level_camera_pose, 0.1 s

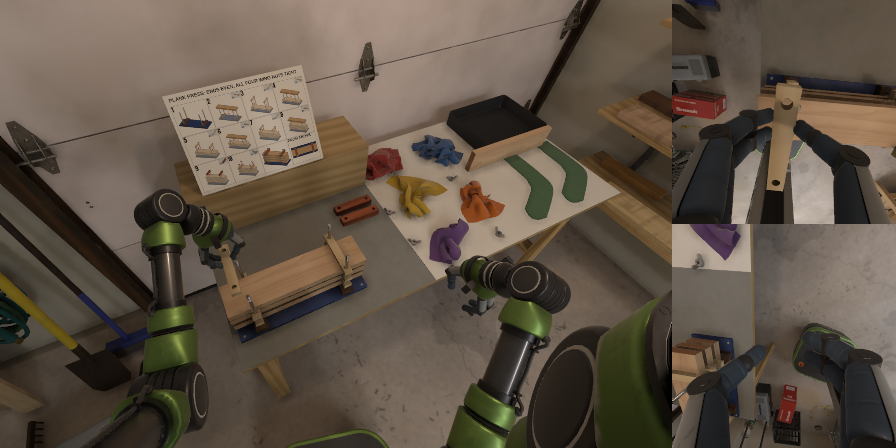R 302 722 347, -2 99 14, 58 13 -81, 40, tips 0 -29 146, 12 28 147, -12 28 147. L -280 725 449, 0 100 0, 90 0 44, 19, tips 0 18 145, 12 -18 146, -12 -18 146. Base. Camera 977, 0 79 61, 100 0 0
R575681337498599514558513419040t500500500i500500500m500500500 L430681362500600500590500544019t500500500i500500500m500500500 B500500500

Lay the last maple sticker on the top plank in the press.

R576681337497599514558513419040i500499500 L431681363500600500590500544004t500487495i500511496m500511496 B493511503
